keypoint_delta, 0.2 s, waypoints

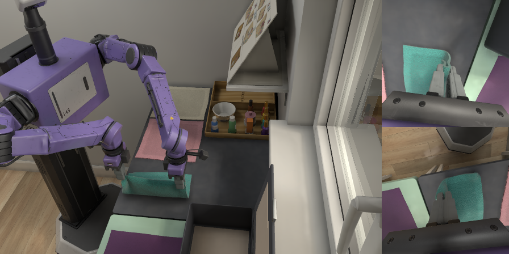R -312 958 862, 0 100 0, 15 0 99, 3. L -103 976 827, 0 100 0, -16 0 -99, 12. Base. Camera 1829, -5 66 75, 100 7 0

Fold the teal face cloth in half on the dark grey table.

R503524514499501497500501506 L503520511500501505498501496 B500500500
